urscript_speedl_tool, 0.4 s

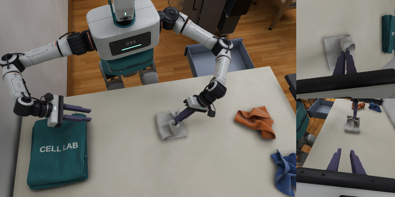R -292 878 369, 76 64 12, 16 0 -99, 32. L 133 982 385, -57 80 -21, -79 -60 -14, 6. Base. Camera 1871, -2 89 46, 100 2 0

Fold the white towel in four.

speedl(in_tool([0.000, 0.000, 0.000, 0.00, 0.00, 0.00]), a=5) # right
rq_move(191) # right
speedl(in_tool([0.000, -0.055, 0.008, -0.25, -0.03, -0.04]), a=5) # left
rq_move(246) # left
set_base([0.000, 0.000, 0.000])
